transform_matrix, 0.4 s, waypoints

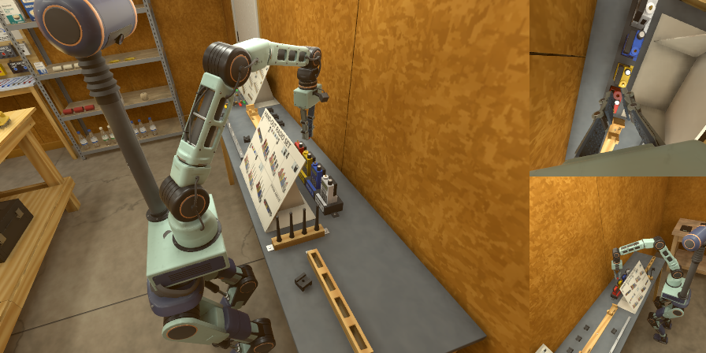R 513 255 1054, 0 0 -100, -85 -53 0, 18. Base. Camera 113 -617 1590, 19 77 -61, 95 -30 -9
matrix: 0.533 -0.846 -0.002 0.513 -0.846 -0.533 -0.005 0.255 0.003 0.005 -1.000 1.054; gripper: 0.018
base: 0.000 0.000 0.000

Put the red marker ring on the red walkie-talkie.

matrix: 0.540 -0.842 -0.001 0.506 -0.842 -0.540 0.004 0.330 -0.003 -0.001 -1.000 1.027; gripper: 0.000
